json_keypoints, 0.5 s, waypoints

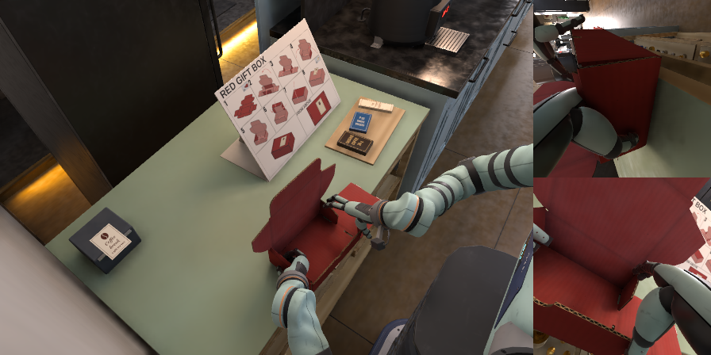R 413 -50 51, 20 19 -96, 95 -28 14, 81, tips -21 -11 93, 18 110 90, 4 110 90. L 489 106 29, 72 -7 -69, 10 99 1, 12, tips 14 -29 103, 18 -54 103, 4 -52 103. Base. Camera 237 406 853, 42 -47 -78, -80 -60 -7
{"right": {"points": [389.5, -72.6, 166.5, 365.4, -36.0, 43.9, 460.9, -64.5, 58.0], "thumb": [-21.1, -10.7, 92.5], "index": [18.3, 110.4, 89.9], "middle": [3.8, 110.2, 90.4]}, "left": {"points": [402.1, 114.5, 111.1, 490.7, 122.2, 29.1, 487.4, 90.8, 28.6], "thumb": [14.4, -29.0, 102.8], "index": [17.8, -54.0, 103.4], "middle": [3.8, -52.5, 102.8]}, "base": [0.0, 0.0, 0.000]}

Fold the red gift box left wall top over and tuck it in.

{"right": {"points": [391.4, -72.8, 164.0, 365.4, -35.6, 42.1, 461.1, -64.0, 54.5], "thumb": [-22.0, -10.8, 91.5], "index": [18.3, 110.5, 89.9], "middle": [2.6, 104.5, 93.8]}, "left": {"points": [401.5, 120.6, 110.1, 490.3, 119.9, 28.7, 487.8, 100.1, 28.7], "thumb": [15.3, -56.2, 90.9], "index": [16.7, -42.8, 100.1], "middle": [3.7, -41.1, 100.7]}}
